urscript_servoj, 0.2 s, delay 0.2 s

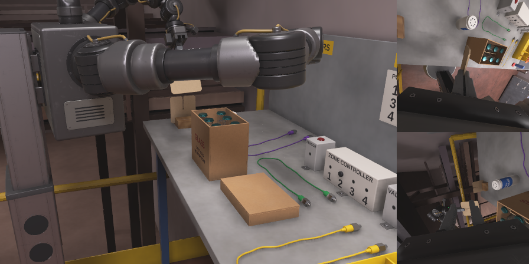R joints 99 52 -95 96 -16 40 -7, 592 -147 345, 10 96 -26, 0 -26 -97, 30. L joints 127 43 -106 120 -53 34 -6, 444 155 305, -3 -47 -88, -12 -87 47, 2. Torso joints 749. Base. Camera -98 -1064 504, 42 84 -33, 89 -45 0
servoj([1.7219, 0.8989, -1.6606, 1.6720, -0.2771, 0.6990, -0.1234]) # right
rq_move(186) # right
servoj([2.2224, 0.7510, -1.8523, 2.0933, -0.9267, 0.5884, -0.1047]) # left
rq_move(250) # left
set_torso([0.749])
set_base([0.000, 0.000, 0.0000])

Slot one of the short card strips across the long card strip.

servoj([1.4774, 0.8381, -1.5573, 1.7043, -0.0099, 0.7049, -0.0852]) # right
servoj([1.9133, 0.7909, -1.6945, 1.8495, -0.4854, 0.6163, -0.0606]) # left
rq_move(255) # left
set_base([0.000, 0.000, 0.0001])
